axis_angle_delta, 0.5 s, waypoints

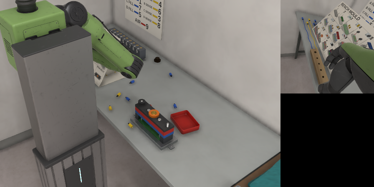R 316 -299 173, 7 10 -99, 69 -72 -2, 47, tips 15 16 124, 24 78 125, 6 78 125, -10 40 66. Base. Camera -970 385 1085, 60 -53 -60, -65 -76 2

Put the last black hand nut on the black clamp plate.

position: -0.2 -0.1 0.1; rotation: -0.01 -0.03 -1.00 0.5; gripper: 4.8; thumb: 0.1 0.0 0.0; index: 0.0 0.0 0.0; middle: 0.0 0.0 0.0; ring: 0.0 0.0 -0.1
base: 1.4 0.0 1.2
